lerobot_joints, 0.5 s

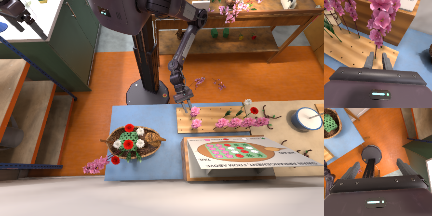R joints -18 146 48 112 -79 54 151, 401 -191 537, 0 -1 -100, 0 -100 1, 110. L joints -52 27 4 114 39 -33 40, 290 500 101, 52 63 -58, 75 -66 -5, 24. Torso joints 921. Base. Camera 659 493 960, -34 -16 -92, -39 92 -2
{"right_j1.pos": -17.5, "right_j2.pos": 146.4, "right_j3.pos": 48.1, "right_j4.pos": 111.8, "right_j5.pos": -78.8, "right_j6.pos": 53.7, "right_j7.pos": 151.1, "right_grip.pos": 100, "left_j1.pos": -51.7, "left_j2.pos": 26.8, "left_j3.pos": 4.2, "left_j4.pos": 114.2, "left_j5.pos": 38.9, "left_j6.pos": -33.5, "left_j7.pos": 39.7, "left_grip.pos": 22, "t1.pos": 920.6, "forward.pos": 0.0, "left.pos": 0.0, "turn_left.pos": 0.0}

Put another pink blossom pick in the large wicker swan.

{"right_j1.pos": -17.5, "right_j2.pos": 146.4, "right_j3.pos": 48.2, "right_j4.pos": 111.8, "right_j5.pos": -78.8, "right_j6.pos": 53.7, "right_j7.pos": 151.1, "right_grip.pos": 100, "left_j1.pos": -52.9, "left_j2.pos": 27.7, "left_j3.pos": 4.9, "left_j4.pos": 113.9, "left_j5.pos": 38.2, "left_j6.pos": -33.0, "left_j7.pos": 41.5, "left_grip.pos": 22, "t1.pos": 920.6, "forward.pos": 0.1, "left.pos": 0.0, "turn_left.pos": 0.0}
